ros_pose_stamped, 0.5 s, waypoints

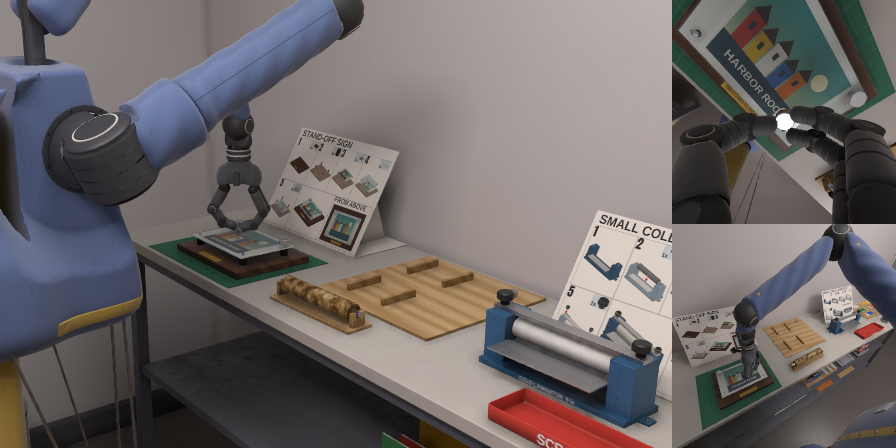R 620 145 94, -1 0 -100, 71 -71 0, 12, tips 0 -19 159, 15 16 161, -15 14 160. Camera -678 -1639 766, 64 71 -29, 74 -67 1
pose: {position: {x: 0.6201, y: 0.1453, z: 0.0944}, orientation: {x: 0.924, y: 0.382, z: -0.004, w: 0.001}}
gripper: {position: 0.0117}
thumb: {thumb_x: 0.0000, thumb_y: -0.0194, thumb_z: 0.1586}
index: {index_x: 0.0152, index_y: 0.0160, index_z: 0.1605}
middle: {middle_x: -0.0152, middle_y: 0.0135, middle_z: 0.1604}

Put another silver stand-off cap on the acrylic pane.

pose: {position: {x: 0.6071, y: 0.2727, z: 0.0953}, orientation: {x: 0.741, y: 0.671, z: -0.002, w: -0.002}}
gripper: {position: 0.0000}
thumb: {thumb_x: 0.0000, thumb_y: -0.0154, thumb_z: 0.1576}
index: {index_x: 0.0152, index_y: 0.0100, index_z: 0.1565}
middle: {middle_x: -0.0152, middle_y: 0.0097, middle_z: 0.1585}
